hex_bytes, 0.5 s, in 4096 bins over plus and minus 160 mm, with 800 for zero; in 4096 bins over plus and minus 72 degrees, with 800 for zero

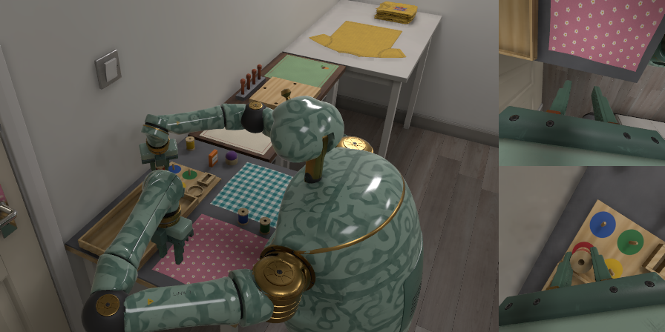R -279 950 1236, -9 95 30, 96 0 29, 30. L -179 872 795, 0 100 -1, 89 -1 -46, 36. Base. Camera 1004, 1 60 80, 100 -1 0

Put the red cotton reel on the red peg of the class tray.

7B38018FF800800800D31800800800800800800AD3800800800
